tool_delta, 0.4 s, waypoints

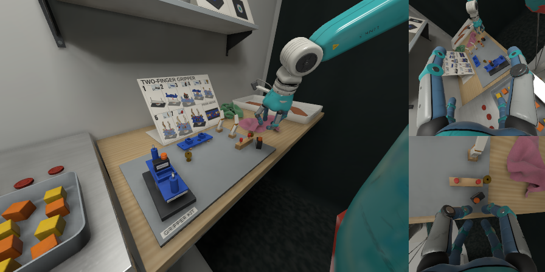R 224 184 452, -1 93 36, 100 1 -1, 27, tips 0 -20 123, 20 0 123, 0 20 123, -20 0 123. L -298 -84 101, 66 46 60, 67 0 -74, 126, tips 0 73 123, 73 0 123, 0 -73 123, -73 0 123. Base. Head -42 28. Camera 1181, 0 47 88, 100 0 0

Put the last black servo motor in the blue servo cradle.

R497501583500456496501t500500500i500500500m500500500r500500500 L500500500 B500500500
